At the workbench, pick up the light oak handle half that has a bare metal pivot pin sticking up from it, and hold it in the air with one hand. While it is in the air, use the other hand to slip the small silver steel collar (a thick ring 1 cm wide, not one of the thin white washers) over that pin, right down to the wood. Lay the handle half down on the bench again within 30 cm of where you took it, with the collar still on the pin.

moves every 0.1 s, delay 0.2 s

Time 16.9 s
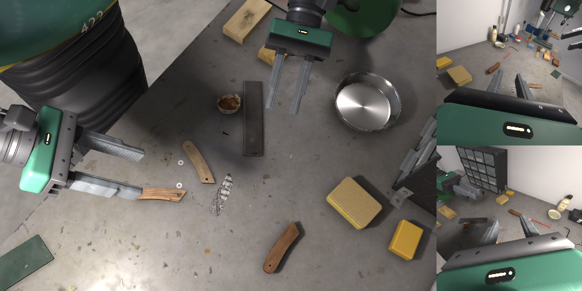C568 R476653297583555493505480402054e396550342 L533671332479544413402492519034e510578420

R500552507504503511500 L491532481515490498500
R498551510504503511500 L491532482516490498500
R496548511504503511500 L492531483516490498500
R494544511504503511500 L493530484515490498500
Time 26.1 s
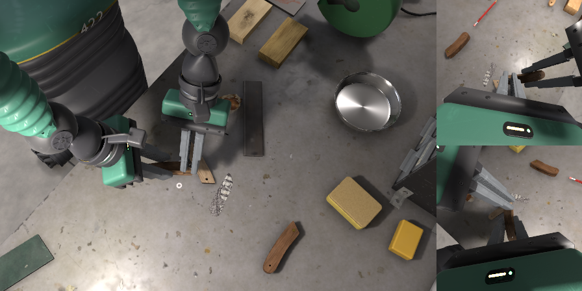C568 R481692314551586510518500402025e414563323 L492690313490586451402500521009e481569391

R498498502501500492500 L500490502496500501500
R499498502502500489500 L500490503494500502500
R499498501502500487500 L501489504491500502500
R499498501502500488500 L501491506490500502500e532505527
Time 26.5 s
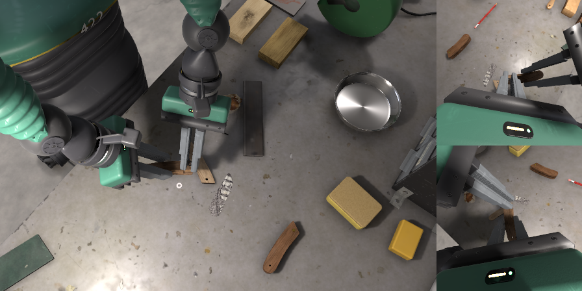C568 R480691314556582510518500402025e412564321 L492688313489585448402500521009e482568393

R499498501501500491500 L502493508491500502500e528507525
R499498501 L501497508492501502500e520507516
L501501506492501501500e512507506
L500503503494500501500e506506499
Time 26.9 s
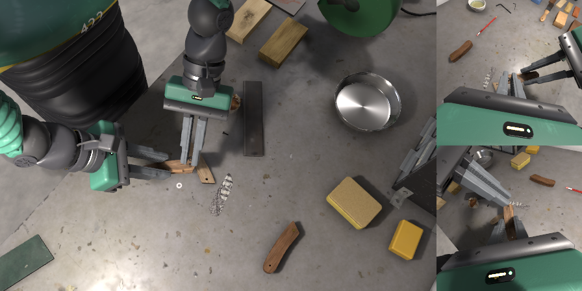C568 R480691314568572512518499402025e412567316 L492685315487578438402500521009e494569404

L500502502496500500500
L500500501498500500500
hold
hold
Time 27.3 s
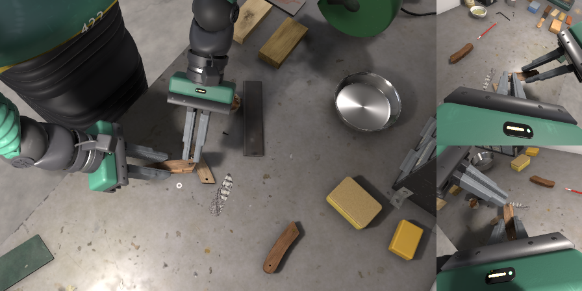C568 R480691314569571512518499402025e412567316 L493686316486572432402501521009e496571404

L497498497
L496498494
L496499494
L497500496
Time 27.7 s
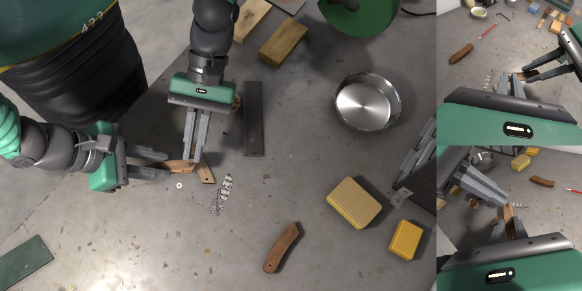C568 R480691314569571512518499402025e412567316 L493686316486572432402500521009e496571404

L498501498
hold
L499500500
R500498501500500499500 L499500499
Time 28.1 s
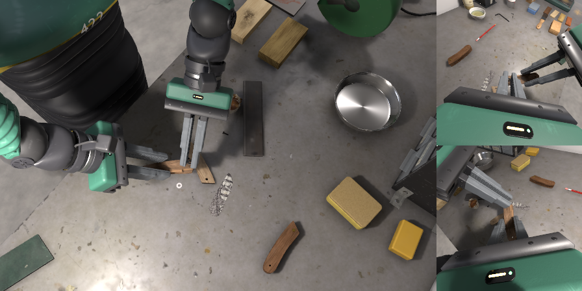C568 R480691314569572512518499402025e412567316 L492686313486572432402500521009e496572402

L498500499503500500500
L498500500506500499500
L498501501508500498500e519510512
R500499502 L498502500509500498500e541528526
